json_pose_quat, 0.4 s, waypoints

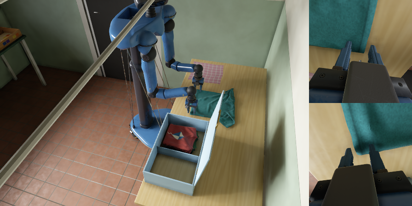R 406 -197 29, 4 0 -100, 100 4 4, 39. L 392 84 30, 4 0 -100, -100 0 -4, 41. Base. Camera 683 -1527 1469, -29 65 -70, 93 35 -7
{"right": {"position": [0.406, -0.197, 0.029], "rotation": [0.014, 0.691, 0.722, 0.014], "gripper": 0.039}, "left": {"position": [0.392, 0.084, 0.030], "rotation": [0.014, -0.707, 0.707, -0.014], "gripper": 0.041}, "base": [0.000, 0.000, 0.000]}

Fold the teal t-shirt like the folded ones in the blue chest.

{"right": {"position": [0.406, -0.197, 0.012], "rotation": [0.014, 0.689, 0.725, 0.013]}, "left": {"position": [0.392, 0.083, 0.012], "rotation": [0.012, -0.707, 0.707, -0.013], "gripper": 0.038}}
